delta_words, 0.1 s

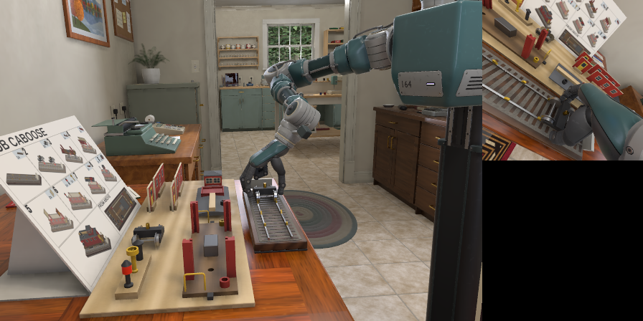R 55 306 929, 1 100 0, -100 1 -8, 67, tips 15 6 124, 24 88 125, 6 88 125, -10 42 58, -22 41 52. Base. Camera 358, -1 23 97, 100 3 0

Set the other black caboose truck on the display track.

R right 0 open 5t500497500i500502500m500502500r500498506l500499503 B500500500
